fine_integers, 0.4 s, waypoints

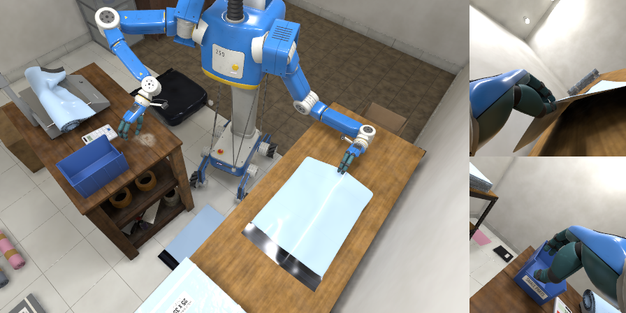R 589 -228 966, 42 -8 -91, 89 -16 42, 47, tips 15 16 124, 21 78 125, 4 78 125. L 321 631 893, 81 -14 -57, -56 10 -82, 4, tips 15 -40 123, 21 -55 125, 4 -61 124. Base. Camera 1119 491 1967, -51 -23 -83, -43 90 1
58881,-22828,96613,21299,17843,3924,4694,1501,1594,12435,2120,7793,12532,385,7783,12504,32092,63148,89305,-15131,18025,-9409,357,1544,-3966,12341,2131,-5536,12509,433,-6110,12443,0,0,0

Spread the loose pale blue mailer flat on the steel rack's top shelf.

58900,-22818,96606,21307,17844,3932,4687,1507,1593,12490,2117,7806,12509,387,7776,12485,31483,63300,86923,-15160,18058,-9382,0,1563,-4218,12263,2112,-5330,12442,431,-6100,12443,4,-9,1
